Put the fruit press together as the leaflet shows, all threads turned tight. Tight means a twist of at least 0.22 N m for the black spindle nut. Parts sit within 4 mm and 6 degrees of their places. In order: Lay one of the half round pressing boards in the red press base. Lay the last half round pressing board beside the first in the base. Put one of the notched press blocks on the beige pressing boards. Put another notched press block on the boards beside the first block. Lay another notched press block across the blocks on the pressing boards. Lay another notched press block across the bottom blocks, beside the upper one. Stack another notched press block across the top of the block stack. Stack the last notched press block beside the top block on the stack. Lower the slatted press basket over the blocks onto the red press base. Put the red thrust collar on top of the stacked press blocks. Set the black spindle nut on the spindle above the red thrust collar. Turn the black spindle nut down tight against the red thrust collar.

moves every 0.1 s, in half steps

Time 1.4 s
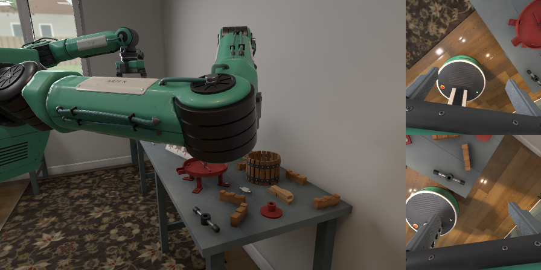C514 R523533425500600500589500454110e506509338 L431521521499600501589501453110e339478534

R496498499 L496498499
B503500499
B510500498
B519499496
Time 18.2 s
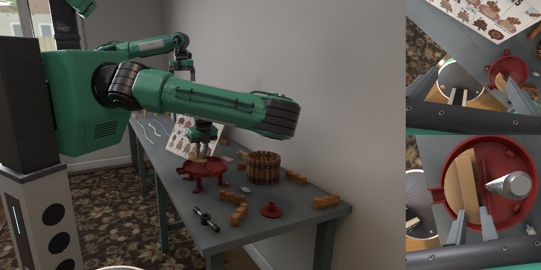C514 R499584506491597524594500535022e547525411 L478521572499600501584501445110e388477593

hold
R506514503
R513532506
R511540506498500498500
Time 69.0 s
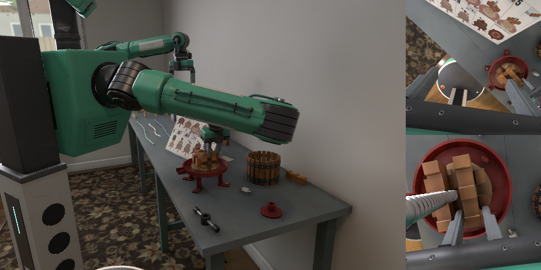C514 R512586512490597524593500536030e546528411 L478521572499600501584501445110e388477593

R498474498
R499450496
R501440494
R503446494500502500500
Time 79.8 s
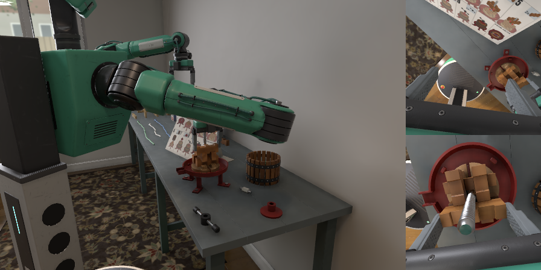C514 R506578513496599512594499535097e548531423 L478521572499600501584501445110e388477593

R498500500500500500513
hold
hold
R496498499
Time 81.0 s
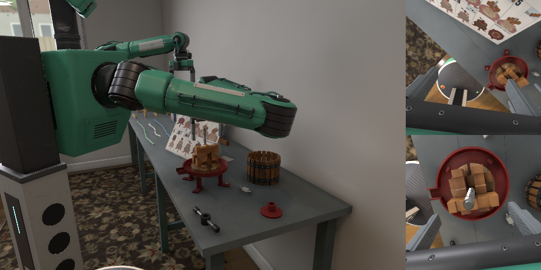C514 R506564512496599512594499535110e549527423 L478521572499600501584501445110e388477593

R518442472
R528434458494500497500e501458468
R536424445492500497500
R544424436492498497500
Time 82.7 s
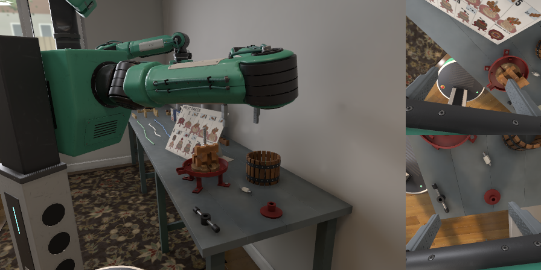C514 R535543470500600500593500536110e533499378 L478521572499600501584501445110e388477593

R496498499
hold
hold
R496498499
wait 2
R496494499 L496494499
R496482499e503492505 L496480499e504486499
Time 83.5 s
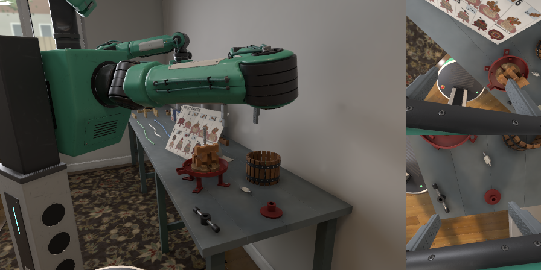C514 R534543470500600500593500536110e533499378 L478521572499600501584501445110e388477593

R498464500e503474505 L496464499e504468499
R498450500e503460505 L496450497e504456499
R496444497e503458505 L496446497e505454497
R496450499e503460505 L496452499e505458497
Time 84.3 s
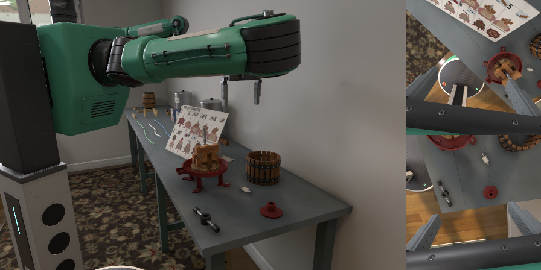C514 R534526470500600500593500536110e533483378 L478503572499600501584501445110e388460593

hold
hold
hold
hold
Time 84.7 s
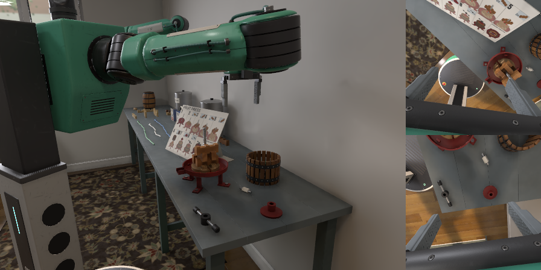C514 R535526470500600500593500536110e533482378 L478503572499600501584501445110e388460593

B500500499
B500501495
B500502487
B501503478
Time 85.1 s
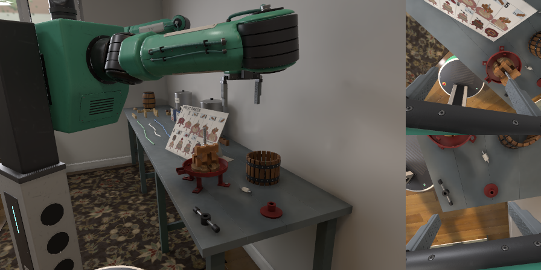C514 R534526467500600500594500533110e531482376 L481503570499600501582501443110e390460593

B501505470
B502506463
R496498499 B502507455
B502508448
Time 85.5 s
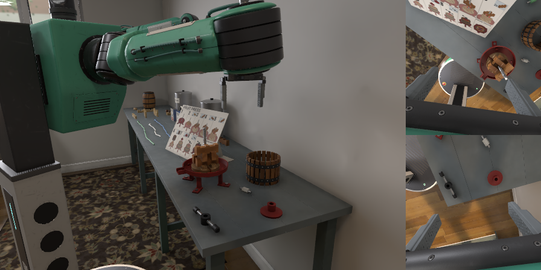C514 R533526452500600500598500522110e520482363 L492503560499600501575501434110e403460594

B502509442
B503510437
B503511431
B503512426
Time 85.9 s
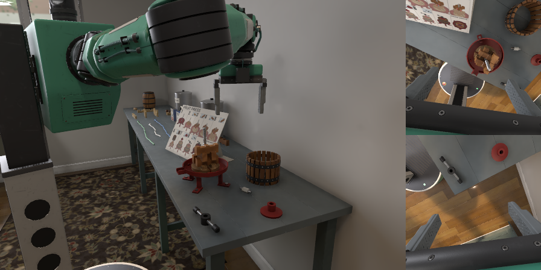C514 R526526427500600500600500502110e497482344 L507503542499600501560501420110e426460593

B504512423
B504512420
B504513418
B504513417
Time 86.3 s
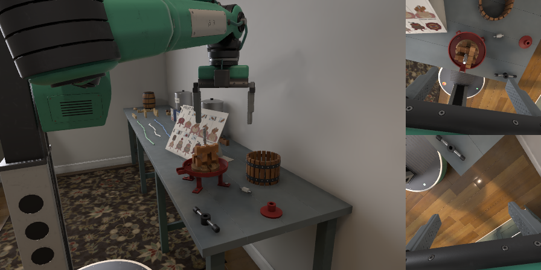C514 R514526404500600500598500481110e464482326 L520503519500600501543501409110e454460585

B504513416
B504513416
B503513418
B503512420
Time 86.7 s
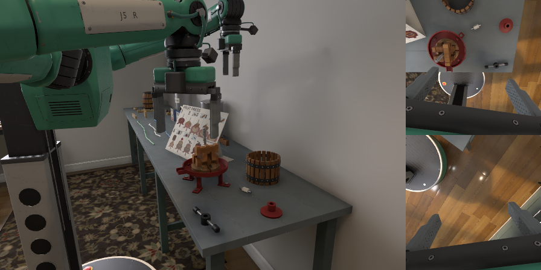C514 R490526377500600500589500455110e426482316 L528503486500600501516501401110e480460570

B504512423
B504511427
B503511432
B502510437
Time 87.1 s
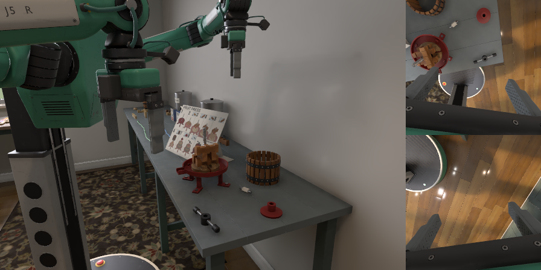C514 R468526361500600500577500437110e391482316 L528503460500600501494501400110e500460551

B502509443
B502508449
B502507456
B502506464
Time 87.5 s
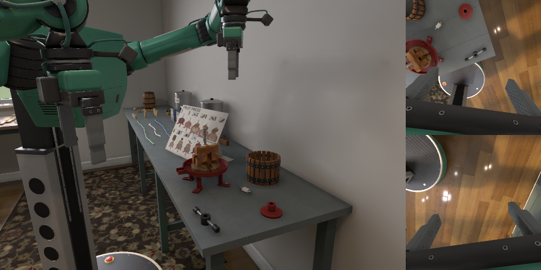C514 R451526353500600500567500426110e366482321 L525503442500600501480501402110e511460536

B501504472
B500504479
B500503487
hold
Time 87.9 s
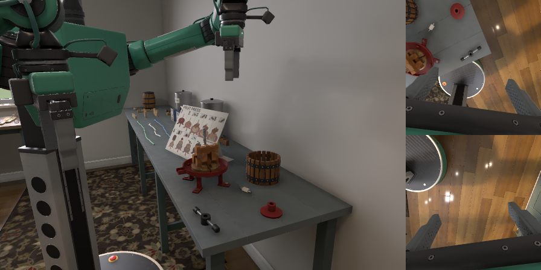C514 R444526350500600500563500422110e357482323 L523503435500600501474501403110e515460529

hold
hold
hold
hold
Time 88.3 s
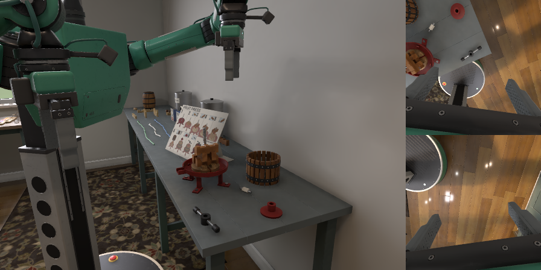C514 R445526351500600500563500423110e356482323 L523503436500600501475501403110e515460530

L502502529500494500460
L510508556500488498460
L518512584498480498460
L520514600498476498461
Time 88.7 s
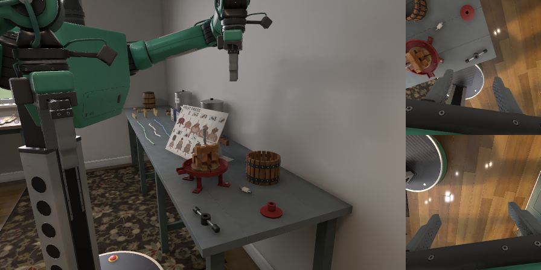C514 R444526351500600500563500423110e356482323 L526505449502600500485501401056e516461540

L520518608499474496500
L520520610501474496500
L518520612501472496500e485508587
L518520614500472498500
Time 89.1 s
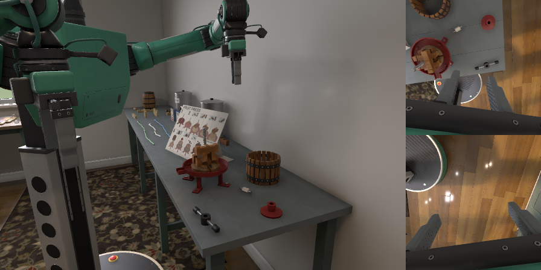C514 R444526351500600500563500423110e356482324 L531510472505600501506500400044e514463563

L518520614500472498500
L518524612501472496500
L516526612503472496500
L514526611503474496500
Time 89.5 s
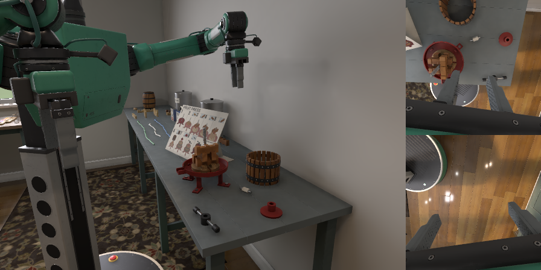C514 R445526351500600500563500423110e356483324 L535515496507600502526501403044e507468584

L512528613501474496500e461518573
L512528613500472498500e457516571
L510528613502472498500
L508530610503472496500
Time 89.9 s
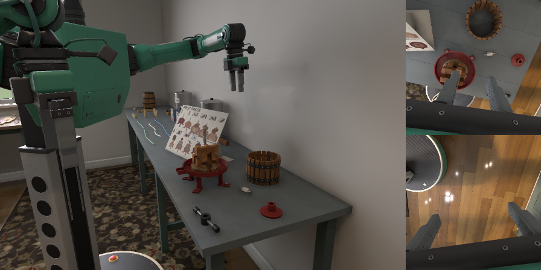C514 R444526351500600500563500423110e356482324 L538521520508600505545501411044e496472602

L508532610503472496500
L508534612503472496500
L506534612503472496500
L504536612503472496500e449514543
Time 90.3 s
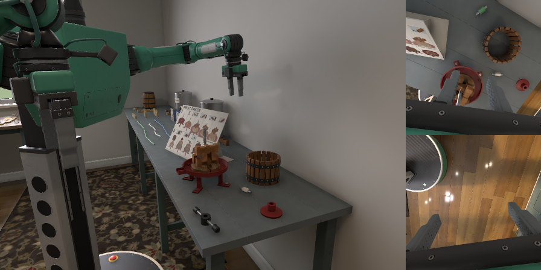C514 R444526351500600500563500423110e356482324 L540528543509599508563500422044e483478616

L502536609502472498500
L502536609502472498500
L500538611503472496500
L500540611503472496500
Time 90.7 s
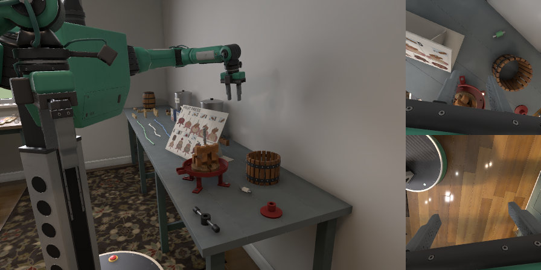C514 R444526351500600500563500423110e356482324 L540536567509599511578500437044e469483626

L498542609504472499500
L496542609504472499500
L494542606503474496500
L494544608503474496500
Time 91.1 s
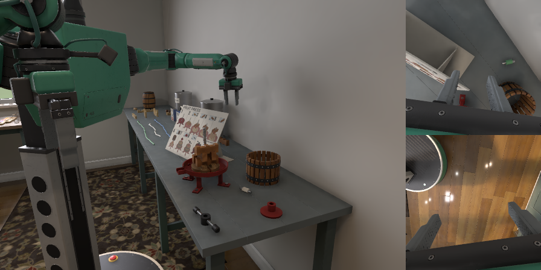C514 R445526351500600500563500423110e356482324 L540544587508599515588500452044e457486632

L492546608504472499500
L490546606504472499500
L490546606504472499500
L489546605504472499500
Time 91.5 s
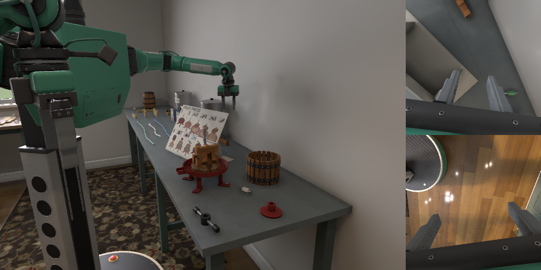C514 R444526351500600500563500423110e356482324 L538556612505598520597500474044e449488635

L487548605502474498500
L487550605502474498500
L485552603504472499500
L485554601504472499500
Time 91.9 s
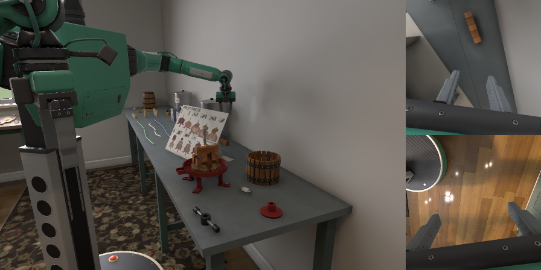C514 R444526351500600500563500423110e356482324 L536566634501597523600500494044e445488636

L485558599504472501500
L488564593504470501500
L495576574504466501500
L505586551502462498500
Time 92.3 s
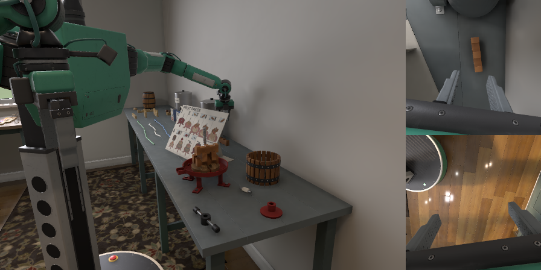C514 R444526351500600500563500423110e356482324 L534579651496597524599501515044e449489635

L517594525502462500500e583516470
L522592503502464500500e591520461
L524572489502472498500e578520463
L514556486500480500500
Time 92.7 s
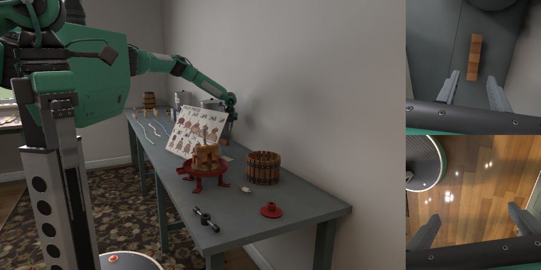C514 R445526351500600500563500423110e356482324 L538599652489596524591500541044e466494628

L509530491
L502510498500496500500
hold
L498500502
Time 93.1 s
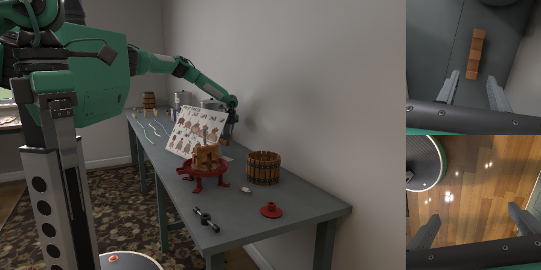C514 R444526351500600500563500423110e356482324 L539601651488597523590500544044e469495626

L498504502
L497520504
L497538504
L498552502
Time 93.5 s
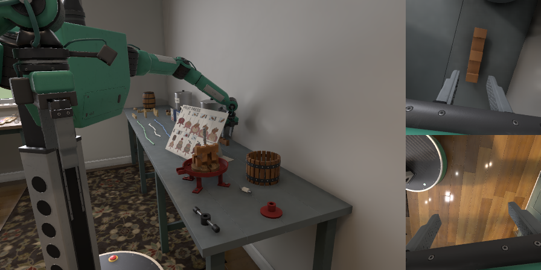C514 R444526351500600500563500423110e356482324 L539605652488597523590500544044e471497625

L498556500500502498500
L498550502
L498536502
L500520502
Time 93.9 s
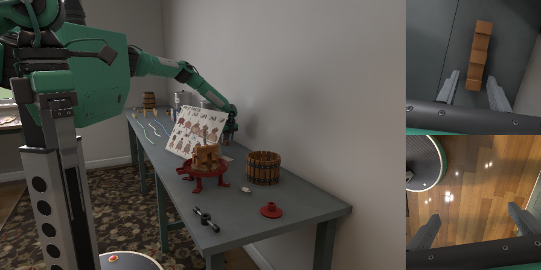C514 R444526351500600500563500423110e356482324 L539615651489597524590500543044e475502621

hold
hold
hold
L498500502500500500460
L498502502500500500460
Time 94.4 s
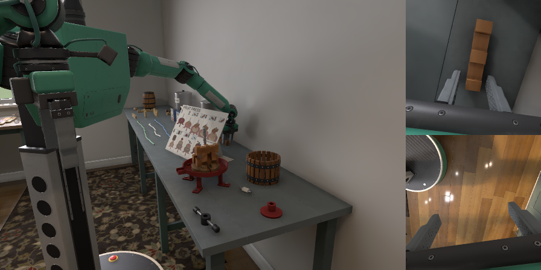C514 R444526351500600500563500423110e356482324 L539616651489597524590500543031e475503621

L498502502500500500460
L498502502500500500478
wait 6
L499502504
hold
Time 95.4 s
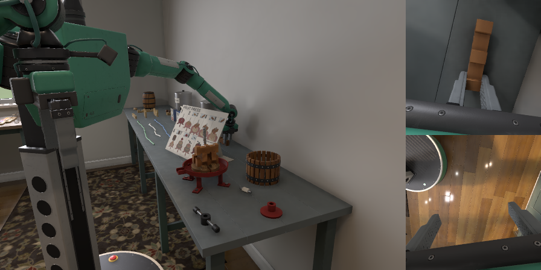C514 R444526351500600500563500423110e356482324 L539616651489597524590500543021e475503621

hold
hold
L498478502
L496452499
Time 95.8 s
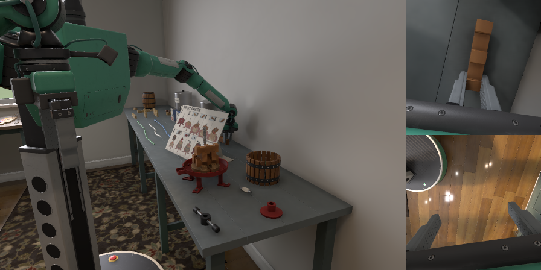C514 R445526351500600500563500423110e356482324 L539614651489596524590500543021e474502622

L492426489
L487410476
L484402471
L482400469
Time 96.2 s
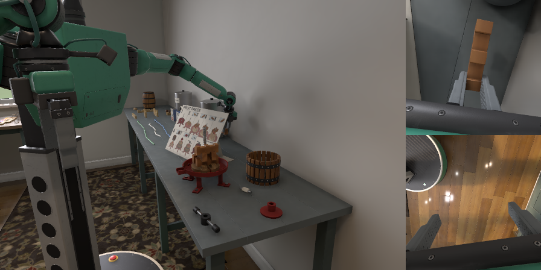C514 R444526351500600500563500423110e356482324 L537596647490596524590499543021e463493629

L483398467500498502500
L483400463500496502500
L482404455498490502500
L482410445498484502500
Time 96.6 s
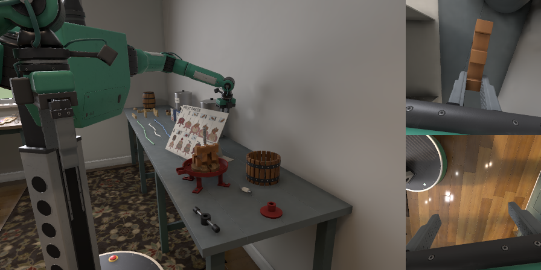C514 R444526351500600500563500423110e356482324 L533572637488597523588499548021e451489634

L482416433500476502500
L482420427500472502500
L483422425498470502500
L483424423498468502500
